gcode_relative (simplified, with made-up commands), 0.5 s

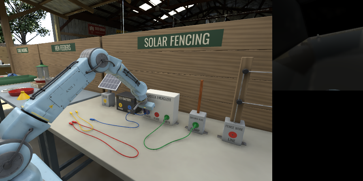R 739 -53 58, 41 0 -91, 0 -100 0, 11. Base. Camera 12 -487 427, 79 55 -25, 57 -82 0

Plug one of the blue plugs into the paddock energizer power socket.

G91 G1 X-1.3 Y0.1 Z0.8 A0.0 B0.3 C-0.1 S21.5
